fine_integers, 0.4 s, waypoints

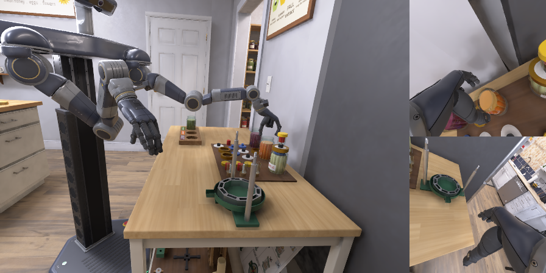R 475 -77 209, 0 0 -100, 100 0 0, 96, tips 15 -12 123, 21 106 124, 4 106 125, -13 107 122, -28 104 102. L 661 580 150, 0 0 -100, -72 -69 0, 78, tips 15 0 124, 24 -94 125, 6 -93 125, -10 -40 66, -21 -39 59. Base. Camera 927 -436 406, -53 80 -28, 82 56 5
47459,-7687,20892,22212,22216,-47,9600,1494,-1203,12307,2111,10564,12424,395,10632,12533,-1255,10667,12163,-2815,10435,10223,66148,58041,15031,28907,-12294,-39,7836,1515,-11,12419,2389,-9354,12534,613,-9340,12505,-987,-4007,6579,-2120,-3888,5930,0,0,0

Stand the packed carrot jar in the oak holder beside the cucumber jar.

47500,-7698,20870,22220,22223,-52,9600,1492,-1200,12307,2112,10562,12425,393,10631,12533,-1256,10666,12164,-2816,10434,10224,66046,58111,14514,28916,-12277,-32,7639,1516,-310,12418,2391,-9105,12532,615,-9097,12505,-992,-3997,6576,-2091,-3892,5932,-6,-7,-1
